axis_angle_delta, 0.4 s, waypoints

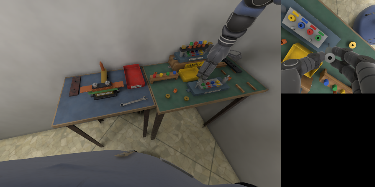R 643 -207 144, 1 2 -100, -89 46 0, 11, tips 0 -17 177, 15 17 178, -15 16 178. Base. Camera 127 14 555, 57 16 -80, 27 -96 -1

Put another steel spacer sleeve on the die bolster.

position: -0.1 0.0 -2.1; gripper: 0.0; thumb: 0.0 0.7 -0.2; index: 0.0 -0.6 -0.2; middle: 0.0 -0.5 -0.2
base: 0.0 0.0 0.0
